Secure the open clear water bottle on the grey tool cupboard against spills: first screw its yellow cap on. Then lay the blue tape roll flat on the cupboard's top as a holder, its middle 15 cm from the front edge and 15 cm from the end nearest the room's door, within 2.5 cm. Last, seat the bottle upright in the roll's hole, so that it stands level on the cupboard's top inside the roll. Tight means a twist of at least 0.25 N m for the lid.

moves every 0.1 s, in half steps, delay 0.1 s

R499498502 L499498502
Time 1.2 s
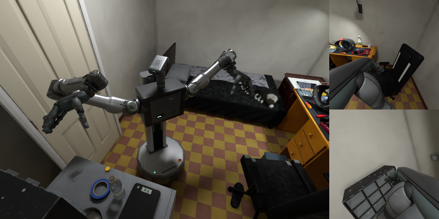C540 R402607352516551415405486474114t518487647i525624648m505625649r485625645l467623622e347618432 L627640454495576435400497503114t518513647i525376648m505376649r485375645l467377622e635623565

R499496502 L499496502
R498490504e500492500 L498490504e503494499
R498482504e499484497 L498482504e507490494
R498470504e498474495 L501470503e509478495
R499462502e499462497 L500462500e503464497
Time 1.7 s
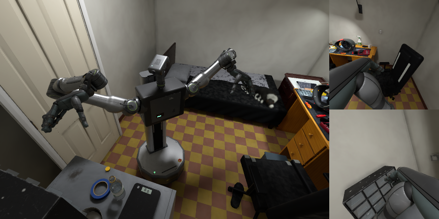C540 R402606352516551415405486474114t518487647i525624648m505625649r485625645l467623622e347617433 L627638454495576435400497503114t518513647i525376648m505376649r485375645l467377622e634621566

R499452502e501452503 L499452502e497450501
R498442504e503438512 L498442504e485436509
R498432504e508426527 L498432504e470420518
R498436504e505432519 L498436504e479426513
R498438504e503436512 L498438504e486434507
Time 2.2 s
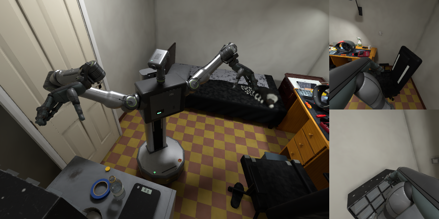C540 R402594352516551415404486474114t518487647i525624648m505625649r485625645l467623622e348606435 L627627454495576435400497503114t518513647i525376648m505376649r485375645l467377622e632610567

R499444502e500444500 L499446502e497444501
R500446500e500446500 L500446500e500444500
R499446502e500446500 L499444502e500446500
R500446504e499448497 L498446504e503448499
R498444506e500446500 L498444504e500446500
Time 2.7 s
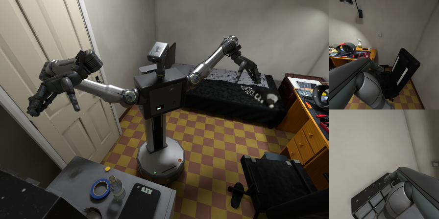C540 R402583351516551415405486474114t518487647i525624648m505625649r485625645l467623622e348594436 L627616454495576435400497503114t518513647i525376648m505376649r485375645l467377622e631597568

R498446504e499448497 L498446504e503448499
R499448502e500450496 L499448502e503450497
R499446502e500446500 L499446502e500446500
R499446502e500446500 L499446502e500446500
R498446504e500446500 L498446504e500448500
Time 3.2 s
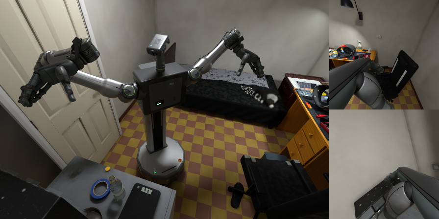C540 R402572352516551415405486474114t518487647i525624648m505625649r485625645l467623622e348583436 L627605454495576435400497503114t518513647i525376648m505376649r485375645l467377622e631586567

R498446504e499450497 L498446504e503450497
R498444504e500446500 L498444504e500446500
R499446502e499448497 L499446502e503448499
R499444502e500444500 L499444502e500444500
R498444504e500444500 L499444502e501446498
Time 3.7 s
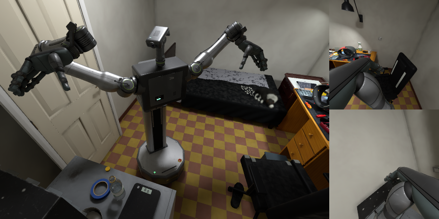C540 R402561352516551415405486474114t518487647i525624648m505625649r485625645l467623622e348572436 L627593454495576435400497503114t518513647i525376648m505376649r485375645l467377622e631575568

R498442504e501444503 L498442504e500444500
R498444504e500446500 L498444504e500446500
R498446504e501448498 L498446504e501448498
R498444504e501446503 L499446502e497444501
R499448502e501448498 L499448502e503448499
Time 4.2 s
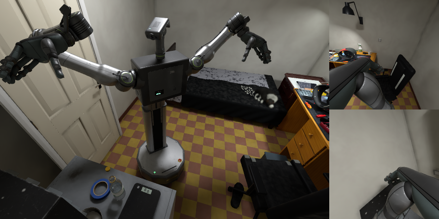C540 R402549352516551415404486474114t518487647i525624648m505625649r485625645l467623622e348560436 L627582454495576435400497503114t518513647i525376648m505376649r485375645l467377622e631564568

R499446502e500446500 L499444502e500446500
R498446504e499448497 L498444504e503448499
R498444504e501446498 L498444504e503448499
R498446504e498450495 L498448504e506452496
R498452504e496456485 L498452504e516460489
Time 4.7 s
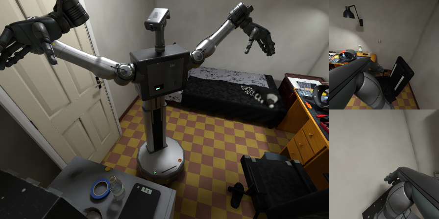C540 R402538352516551415404486474114t518487647i525624648m505625649r485625645l467623622e348549436 L627571454495576435400497503114t518513647i525376648m505376649r485375645l467377622e631553567

R501460503e494468473 L499460502e527474483
R499470502e495476481 L499470502e522482485
R499480502e498486488 L500482500e512488492
L499490502
R498494506
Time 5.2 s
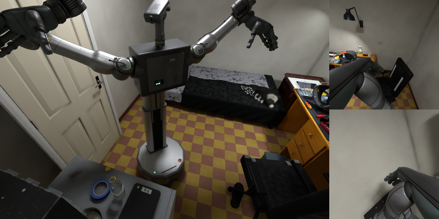C540 R402532351516551415405486473114t518487647i525624648m505625649r485625645l467623622e347543432 L627564454495576435400497503114t518513647i525376648m505376649r485375645l467377622e635547565

hold
hold
L500498504
hold
hold
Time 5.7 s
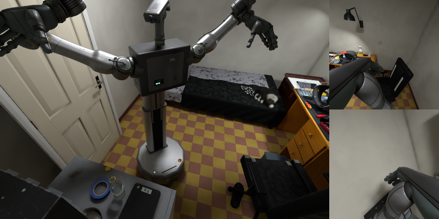C540 R402531352516551415405486474114t518487647i525624648m505625649r485625645l467623622e347542432 L627564454496576435400497503114t518513647i525376648m505376649r485375645l467377622e634546566

Ri499500500m500494500r500499500
Ri497500500m500466495r500479501l500494503
Ri495500500m501437470r501444487l503463507
Ri494500500m502439449r503427452l508430486
Rm503465448r503449440l508432452
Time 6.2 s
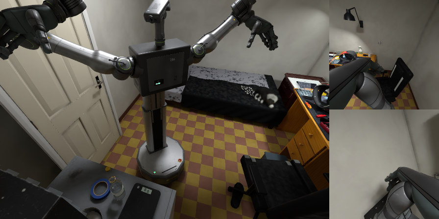C540 R402531352516551415405486474093t518487647i521623648m505573632r486584640l468599630e347542432 L627564454495576435400497503114t518513647i525376648m505376649r485375645l467377622e635546565

Rm502489468r502480451l504464446
Rl501493463
Rl501501490
R498500504t500501500i500493501r500500497l501501495
R501520498507500503500t500504501i500490501
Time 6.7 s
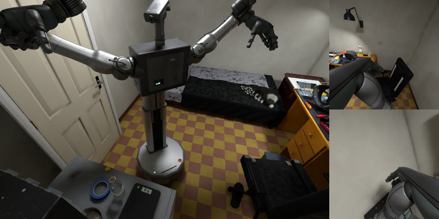C540 R402531352516551415405486474083t518487647i518624648m508552589r488547581l475545574e347542432 L627564454495576435400497503114t518513647i525376648m505376649r485375645l467377622e635546565

R505546493515500506500t500508501i500488501
R509586484528500512500t500510501i500490501
R513616480537500516500t500511500i500490500
R513638475542498518500t500511500i500489500
R510648476545498517500t500511500i500489500
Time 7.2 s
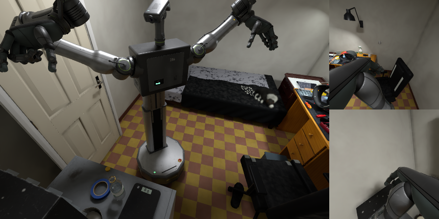C540 R404546349512564424406484471060t518500648i518605649m508552589r488548579l475547571e348542429 L627564454495576435400497503114t518513647i525376648m505376649r485375645l467377622e635546565

R506652481544496515500t500511500i500489500
R503652484542494514500t500511500i500495500
R502652486541492511500t500510500i500495500
R499654487539490510500t500501500i500497500
R498654488538490508500t500510499i501485498m500500497r500501498l500500498e496552450
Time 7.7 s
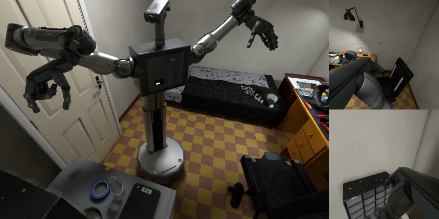C540 R405580345506585447409484463038t518516648i518593649m508552589r488548579l475547571e349546419 L627564454495576435400497503114t518513647i525376648m505376649r485375645l467377622e635547565

R497654492537488505500t499500500i500499500m500500499r500500499l500499500
R495646496534488502500t499504500i499502500e492554464
R494636498530488500500i499506501m500500502r500500501l500500501e494538478
R495622502524488500500t500502500m500500501e498516490
R494608504519490497500e499516493
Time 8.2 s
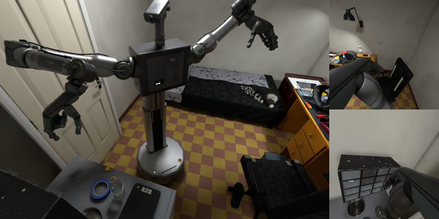C540 R405611344507595470413492452033t517520648i518591649m508552588r488548578l474546571e348557410 L627564454495576435400497503114t518513647i525376648m505376649r485375645l467377622e635547565

R494596504514490497500e489544486
R494592504515492496500e476584479
R492606503515488496500
R491626507514486493500
R490642513512484492500
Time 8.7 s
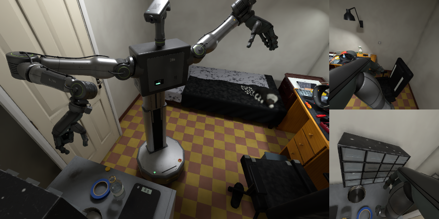C540 R404634344511598483417500444033t517521648i518591649m508552588r488548579l474546571e345568407 L627564454495576435400497503114t518513647i525376648m505376649r485375645l467377622e635547565

R489650519511484490500
R490654528507482488500
R490654533503482488500
R491654542497482486500
R492652549491482485500
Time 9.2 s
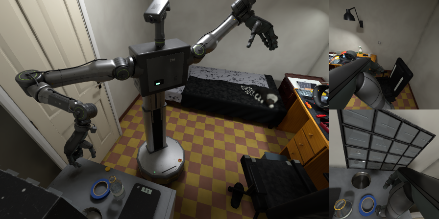C540 R403666349521597491425510435033t517521648i518591649m508552588r488548579l474546571e339593411 L626564454495576435400497503114t518513647i525376648m505376649r485375645l467377622e634546565

R490646557487484485500
R492638564483484484500
R490628568480488485500
R492620568477490488500
R494614569476494490500
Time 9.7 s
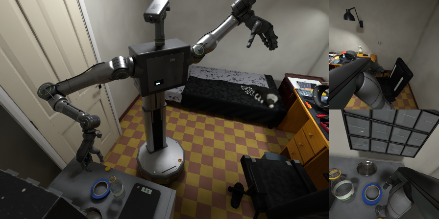C540 R401695360533593485434511425033t517521648i518591649m508552588r488548579l474546571e333624434 L626564454495576435400497503114t518513647i525376648m505376649r485375645l467377622e634546565

R496608570475496491500
R496604568477498492500
R499590563478498495500
R500572550482500496500
R501546533487500499500
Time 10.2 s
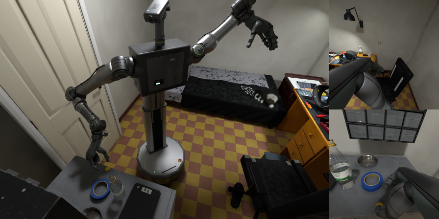C540 R401717373539588472437503422033t517521648i518591649m508552588r488548579l474546571e341652470 L627564454495576435400497503114t518513647i525376648m505376649r485375645l467377622e634546565

R499524517
hold
hold
hold
R499500502
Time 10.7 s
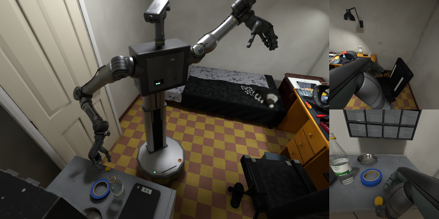C540 R401721375539587468437500422033t517521648i518591649m508552588r488548579l474546571e346658481 L627564454495576435400497503114t518513647i525376648m505376649r485375645l467377622e634546565

Rt500502500i500498500
R503504499t500504500i500496500
R503506497t501511499i501489499m500500497r500500497l501500498
R506510496t500502500i500498500m499500500r500499500l501500500
R506510496t500498500i500502500m500500501r500500501
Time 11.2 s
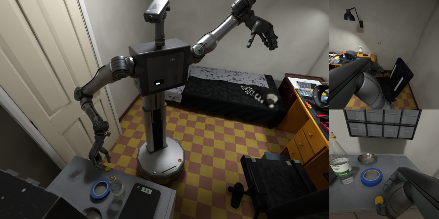C540 R401722375539587468437500422023t518527648i518584649m508552587r488548577l475547570e347659481 L627564454495576435400497503114t518513647i525376648m505376649r485375645l467377622e634546565

R506512496l500500501
R504512495
R504512495
R504510495
R505510498
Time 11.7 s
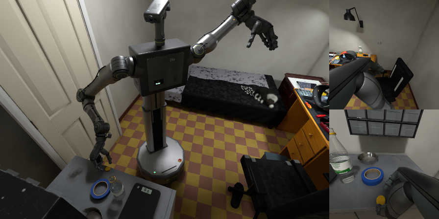C540 R402725374539587468437500422029t518523648i518588649m508552589r488548579l475546571e350663481 L627564454495576435400497503114t518513647i525376648m505376649r485375645l467377622e634546565

R505512498
R503514499
R501514498
R500512500
R500510500
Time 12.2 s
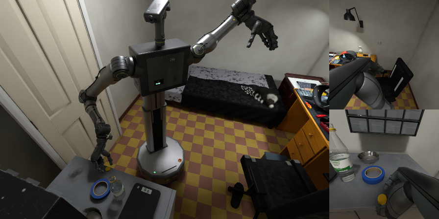C540 R403728373539587468437500422029t518523648i518588649m508552589r488548579l475546571e352666482 L627564454495576435400497503114t518513647i525376648m505376649r485375645l467377622e634546565

R499510502
R499508502
R499508502
R499508502
R499508502
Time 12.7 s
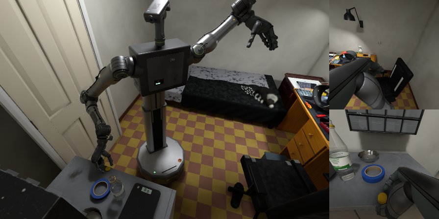C540 R403730373539587468437500422029t518523648i518588649m508552589r488548579l475546571e354667483 L627564454495576435400497503114t518513647i525376648m505376649r485375645l467377622e634546565

R499508502
R500508500
R500508500
R499500502
hold
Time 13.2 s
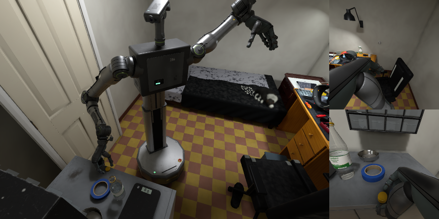C540 R403731373539587468437499422029t518523648i518588649m508552589r488548579l475546571e355668483 L627564455495576435400497503114t518513647i525376648m505376649r485375645l467377622e634546565

Ri499500500
R498498499
hold
hold
Rt500501500i500499500
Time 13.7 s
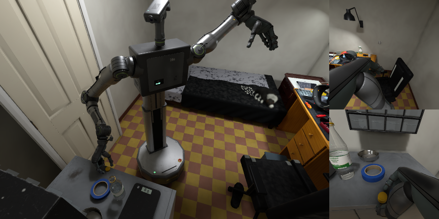C540 R403731373539587468437500422029t518523648i518588649m508552589r488548579l475546571e355668483 L627564454495576435400497503114t518513647i525376648m505376649r485375645l467377622e634546565

Rt500505500i500496500
Ri500495500
Rt500505500
Rt500504500i500495500
Rt500504500i500495500
Rt500504500i500495500
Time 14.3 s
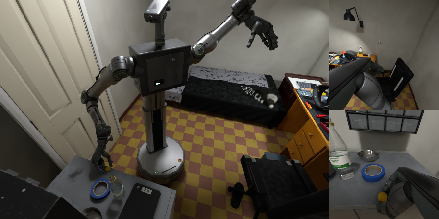C540 R403731373539587468437500422020t518530648i518582649m508552588r488548579l475546571e355668483 L627564454495576435400497503114t518513647i525376648m505376649r485375645l467377622e634546565

Rt500504500i500495500
Rt500504500i500495500
Rt500501500i500498500
Rt501507498i501492498m500500498r500500498l500500498
Rt501513496i502487496m500500496r500500496l501500497
Rt501512497i502489497
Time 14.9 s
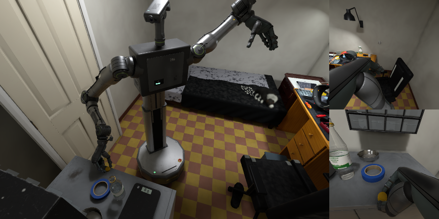C540 R403731373539587468437500422014t518533648i518578649m508552587r488548578l474547570e355668483 L627564454495576435400497503114t518513647i525376648m505376649r485375645l467377622e634546565

Rt500506499i500495499m500500496r500500496l501501497
Ri500495499m500500496r500500497l501501497
Rm500500496r500500497
Rm500500496r500501497l500501497
hold
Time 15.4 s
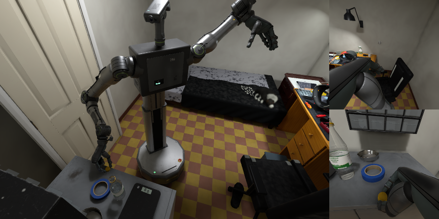C540 R403731373539587468437500422014t518533648i518578649m508552581r488548573l475548565e355668483 L627564454495576435400497503114t518513647i525376648m505376649r485375645l467377622e634546565

Rm500500496r500501497l500500497
Rr500501497l500501498
hold
Rm500501499r499501498l500501499
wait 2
R501488498501498498500
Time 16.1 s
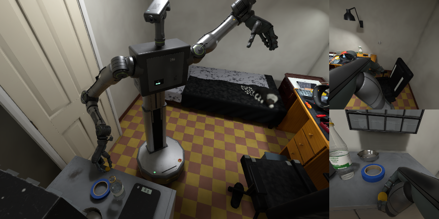C540 R403731373539587468437500422015t518533648i518578649m508553576r488550568l474549561e355668483 L627564454495576435400497503114t518513647i525376648m505376649r485375645l467377622e634546565

R503476493501494498500
R508454477501486498500
R515434461502480501500
R523416442502474501500
R531406428502472501500
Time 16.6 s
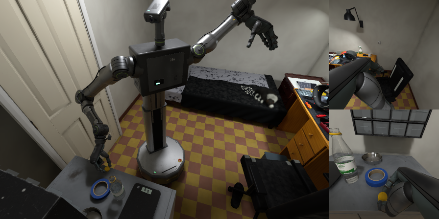C540 R405723369542587472443501418015t518533648i518578649m508553576r488550568l474549561e349663477 L627564455495576435400497503114t518513647i525376648m505376649r485375645l467377622e634546565

R534400421502472501500t501507498i501493498r500501499
R538398418500472500500t501509498i502492498m500501499
R539396421500472500500t501511497i502490497l500500499
R541396422500472500500t501512497i502489497r500501499
R539394425499472502500t501510497i501491497
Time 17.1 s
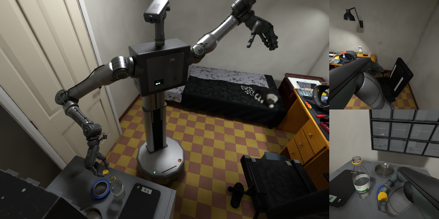C540 R413703353546587482461501408015t518533648i519577649m508554575r488550567l474549561e338646450 L627564454495576435400497503114t518513647i525376648m505376649r485375645l467377622e634546565

R538392427499474502500t501508498i501492498m500500499
R541392431500474500500t500506499i500495499
R542394438498476499500m500499500
R541412450497480497500l501500501
R536434468497484497500m500500501
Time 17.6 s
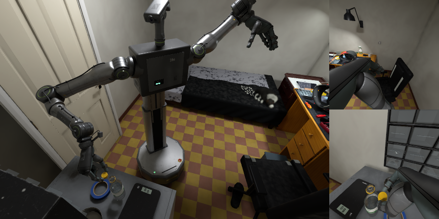C540 R422681339548587491479501402015t518533648i518578649m508553575r488551567l474549560e335624426 L627564454495576435400497503114t518513647i525376648m505376649r485375645l467377622e634546565

R524462484
hold
hold
hold
R500498500498500499500
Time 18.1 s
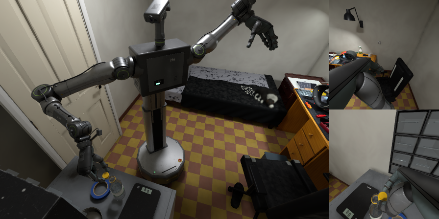C540 R426675336549587493484501401015t518533648i518578649m508554575r488551567l474549561e336619420 L627564454495576435400497503114t518513647i525376648m505376649r485375645l467377622e634546565

hold
R502498501
R508500501
R512500503
R514500502
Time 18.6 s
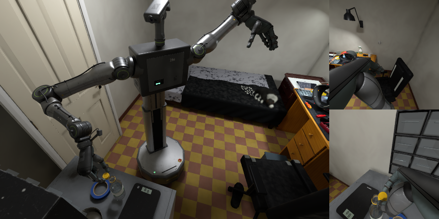C540 R427675335550587492484500401015t518533648i518578649m508554575r488551567l474549561e337620420 L627564454495576435400497503114t518513647i525376648m505376649r485375645l467377622e634546565

R513500501
R513500499
R513500499
R515500500
R514502502
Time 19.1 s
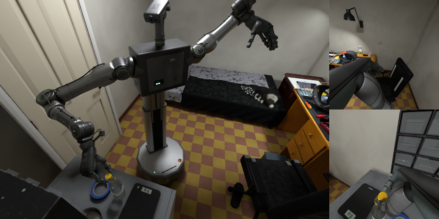C540 R429675335550587492484500401015t518533648i518578649m508554575r488551567l474549561e339626419 L627564454495576435400497503114t518513647i525376648m505376649r485375645l467377622e634546565

R514502502498500499500
R513502501
R511506500
R506508501
R504510502
